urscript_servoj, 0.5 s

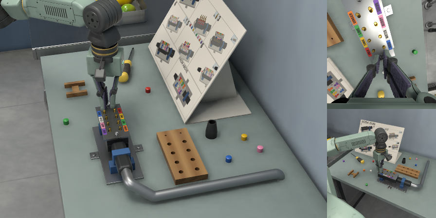R joints -64 112 73 108 64 99 59, 656 32 87, 0 0 -100, -95 32 0, 8. Torso joints 583. Camera 521 -1103 905, 19 78 -60, 97 -24 0
servoj([-1.1089, 1.9506, 1.2705, 1.8821, 1.1121, 1.7238, 1.0354])
rq_move(238)
set_torso([0.583])

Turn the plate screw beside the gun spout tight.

servoj([-1.0716, 1.8908, 1.2338, 1.8691, 1.1581, 1.7853, 1.7917])
rq_move(207)
set_torso([0.582])
